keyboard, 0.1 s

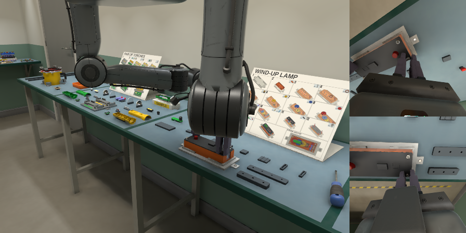R 162 387 751, 0 100 0, 84 0 -54, 15. L 83 385 899, 0 100 0, -13 1 99, 15. Base. Camera 1245, 0 34 94, 100 0 0

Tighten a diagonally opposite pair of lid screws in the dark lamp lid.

R> q13 L> a1 q13
